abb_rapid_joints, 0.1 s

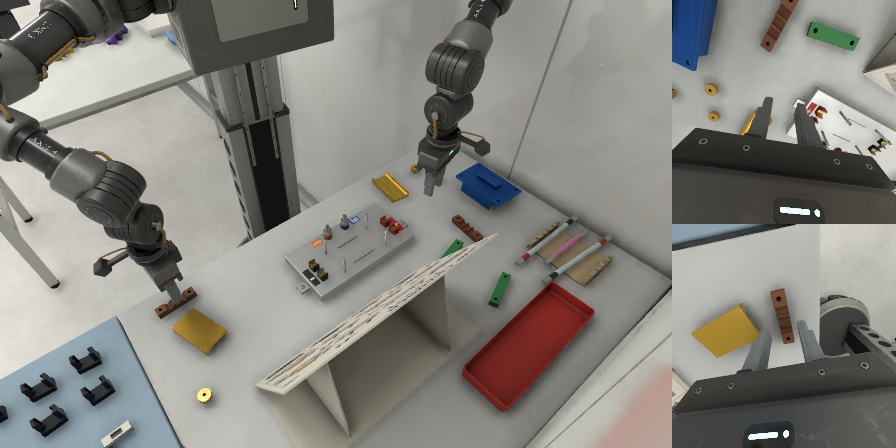R joints 86 51 -120 101 -58 -9 34, 455 -395 55, 0 0 -100, -97 -24 0, 38. L joints 97 25 -124 98 -58 2 6, 521 219 122, 0 -1 -100, 41 -91 1, 32. Torso joints 879. Base. Camera 1077 -318 797, -61 31 -73, 47 88 -2
T_ROB_R: MoveAbsJ [85.5,51.3,-120.2,101.0,-57.5,-8.8,34.0], vmax, fine, tool0;
T_ROB_R: g_MoveTo 37.6;
T_ROB_L: MoveAbsJ [97.0,24.9,-124.4,98.2,-57.7,2.2,6.3], vmax, fine, tool0;
T_ROB_L: g_MoveTo 31.6;
Set_torso [878.9];
Set_base [0.0,0.0,0.0];

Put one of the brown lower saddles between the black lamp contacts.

T_ROB_R: MoveAbsJ [84.3,51.3,-120.2,99.9,-56.4,-9.2,33.5], vmax, fine, tool0;
